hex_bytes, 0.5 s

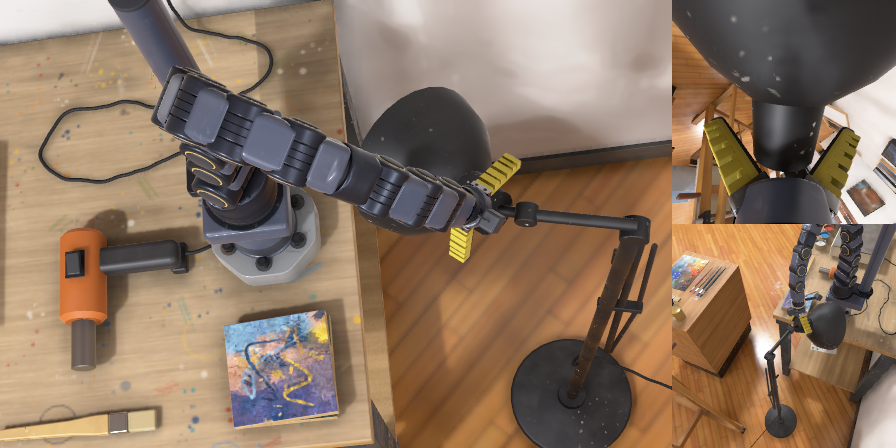R 18 1300 468, 32 91 28, 52 -41 75, 88. Camera 2437, -12 94 33, 99 13 0

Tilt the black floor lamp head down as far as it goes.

7D88B53E5800800800000
